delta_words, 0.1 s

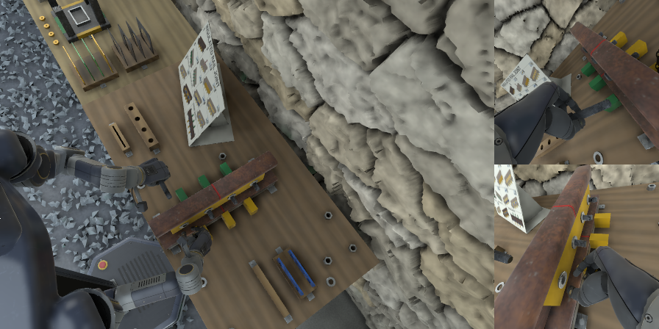R -126 1196 258, -55 68 48, 80 26 54, 10, tips 15 29 124, 15 65 125, 7 43 74, -10 41 66, -21 39 59. L -227 1105 411, -8 99 12, -83 0 -56, 3, tips 15 -35 124, 16 -60 125, 7 -45 63, -10 -43 56, -22 -42 51. Base. Camera 1286, 6 91 40, 100 -7 0

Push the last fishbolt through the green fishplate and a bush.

R right 0 close 1t500500500i500500500m500500500r500500500l501500499 L right 8 up 2 near 17 tipnear 2 tipright 2 close 3t506461477i509541475m500501500r500501500l501501500 B500500500
